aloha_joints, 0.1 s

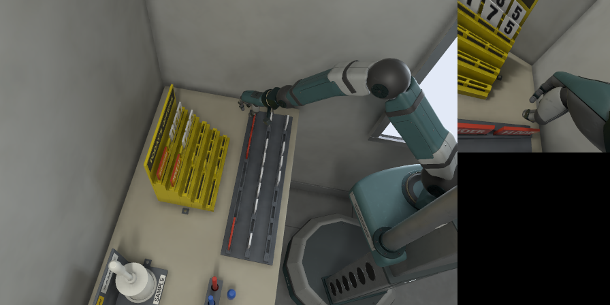R joints -40 45 100 -9 0, 541 422 99, 10 8 -99, 76 64 13, 10, tips 15 29 124, 15 64 126, 6 43 74. Torso joints 703. Base. Camera -200 691 1245, 45 -13 -88, -22 -98 3
[-0.697, 0.785, 1.745, -0.166, -0.003, 0.10, 0.015, 0.029, 0.124, 0.015, 0.064, 0.126, 0.006, 0.043, 0.074, 0.703, 0.000, 0.000, 0.000]

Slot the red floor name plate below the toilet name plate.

[-0.658, 0.803, 1.774, -0.180, 0.000, 0.10, 0.015, 0.029, 0.124, 0.015, 0.065, 0.125, 0.006, 0.043, 0.074, 0.703, 0.000, 0.000, 0.000]
